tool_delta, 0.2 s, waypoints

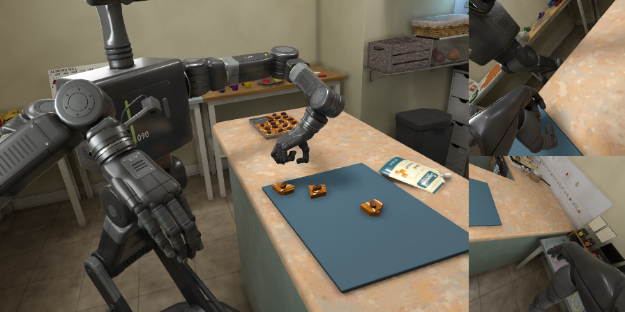R -137 326 446, 0 100 0, 79 0 -61, 96, tips 15 -12 123, 21 106 124, 4 106 125, -13 107 122, -28 104 102. L 122 495 965, 0 100 0, 100 0 -10, 18, tips 17 -23 106, 17 -70 108, 7 -44 74, -10 -41 66, -22 -39 60. Base. Camera 1458, -4 42 91, 99 10 0

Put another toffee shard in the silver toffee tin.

R499500500500500500500 L447481505501500526501t500500501i500500500m500500500l500500500 B500500500
